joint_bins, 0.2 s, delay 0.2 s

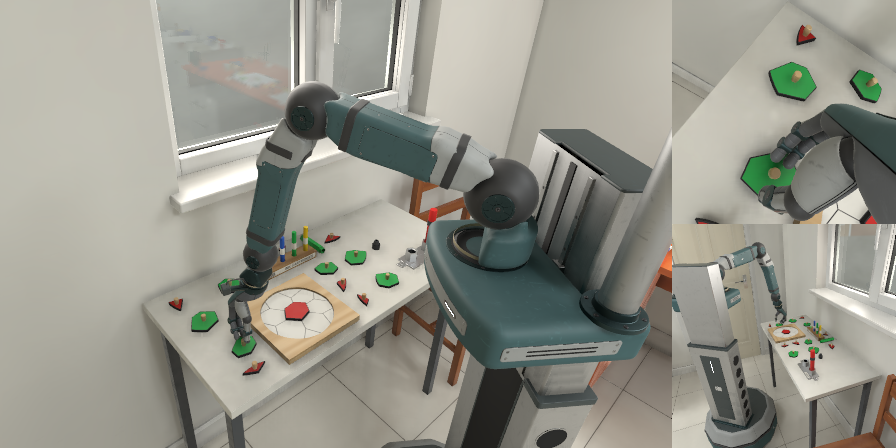R joints 28 69 97 -1 37, 509 -202 42, -6 45 -89, 45 -79 -42, 29, tips 16 26 124, 24 68 125, 6 72 125. Torso joints 791. Base. Camera 418 620 859, -13 -84 -52, -99 12 4

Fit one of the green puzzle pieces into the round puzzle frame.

125 130 140 89 77 72 128 128 128 128 128 128 128 128 128 128 128 128 128
